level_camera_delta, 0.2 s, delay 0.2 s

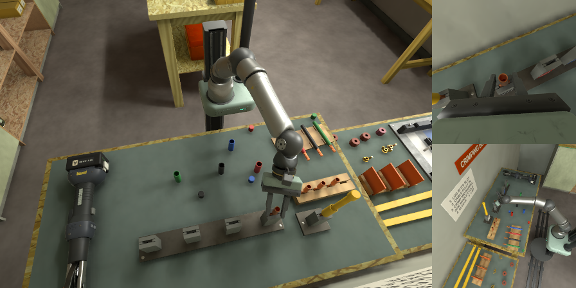R 192 709 189, -11 71 -69, -99 0 15, 35. Base. Camera 1938, 1 85 53, 100 -1 0

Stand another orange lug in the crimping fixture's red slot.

R511466535
